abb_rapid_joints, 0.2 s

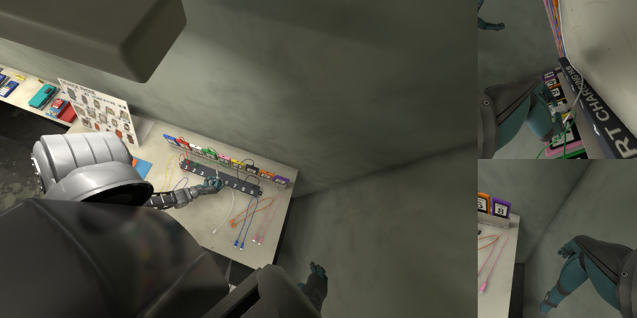R joints -54 12 4 142 5 -51 9, 250 -267 257, -1 0 -100, 100 0 -1, 96, tips 15 -12 123, 21 106 124, 4 106 125, -13 107 122. L joints -43 14 -14 78 14 48 -84, 219 263 87, 85 46 -27, -49 87 -7, 4, tips 18 -34 106, 18 -61 108, 7 -45 63, -10 -43 56. Torso joints 697. Base. Camera 191 42 972, 19 25 -95, 80 -59 0
T_ROB_R: MoveAbsJ [-54.3,12.4,3.8,141.8,4.7,-51.3,9.3], vmax, fine, tool0;
T_ROB_R: g_MoveTo 96.0;
T_ROB_R: Set_thumb [14.9,-12.0,123.1];
T_ROB_R: Set_index [21.1,105.6,124.2];
T_ROB_R: Set_middle [3.9,106.3,125.3];
T_ROB_R: Set_ring [-12.5,106.7,121.6];
T_ROB_L: MoveAbsJ [-42.6,14.4,-14.1,77.8,14.4,47.7,-84.5], vmax, fine, tool0;
T_ROB_L: g_MoveTo 4.2;
T_ROB_L: Set_thumb [17.6,-33.6,105.5];
T_ROB_L: Set_index [18.4,-60.5,108.1];
T_ROB_L: Set_middle [6.6,-45.1,62.8];
T_ROB_L: Set_ring [-9.9,-43.3,55.9];
Set_torso [696.6];
Set_base [0.0,0.0,0.0];

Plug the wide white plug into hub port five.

T_ROB_R: MoveAbsJ [-54.3,12.4,3.9,141.8,4.8,-51.3,9.3], vmax, fine, tool0;
T_ROB_L: MoveAbsJ [-39.1,13.8,-13.3,73.9,14.8,48.4,-83.9], vmax, fine, tool0;
T_ROB_L: g_MoveTo 0.0;
T_ROB_L: Set_thumb [18.0,-41.7,101.6];
T_ROB_L: Set_index [19.8,-51.5,103.2];
T_ROB_L: Set_middle [6.6,-45.1,62.7];
T_ROB_L: Set_ring [-9.9,-43.4,55.8];
Set_base [0.0,-0.1,0.0];
